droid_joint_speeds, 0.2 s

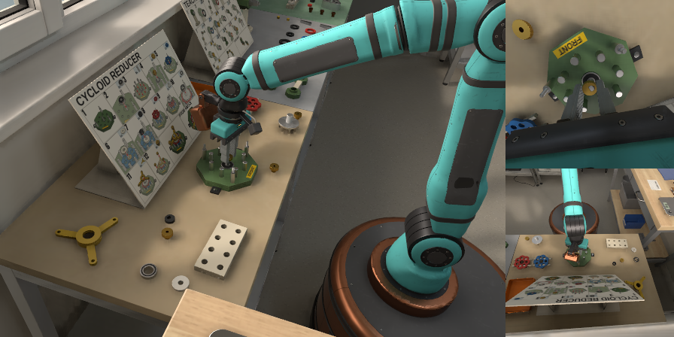R joints -2 4 114 0 62 22, 653 20 783, 0 0 -100, 34 94 0, 23. Camera 461 851 1465, 11 -76 -64, -97 -23 10

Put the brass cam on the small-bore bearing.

[0.00, 0.02, 0.03, 0.00, -0.05, 0.00, 1.00]
